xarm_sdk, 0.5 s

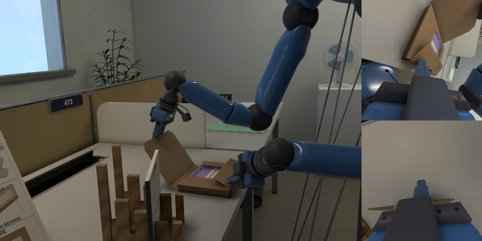R 584 -243 867, 33 -16 -93, -44 -90 0, 0. L 359 6 797, 33 -76 -56, -7 -61 79, 0. Base. Camera 563 949 1176, -6 -98 -20, -100 7 -4
right.set_servo_cartesian([584.1, -243.2, 866.8, -179.7, -21.7, -26.5])
right.set_gripper_position(0)
left.set_servo_cartesian([358.6, 5.9, 797.2, 125.6, -14.9, 13.4])
left.set_gripper_position(0)
base.move(0.0, 0.0, 0.0)

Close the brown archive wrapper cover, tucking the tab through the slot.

right.set_servo_cartesian([510.0, -205.8, 912.9, -180.0, -37.2, -26.5])
left.set_servo_cartesian([357.7, 6.1, 793.6, 126.1, -14.5, 13.2])
base.move(-0.2, 0.2, 0.0)
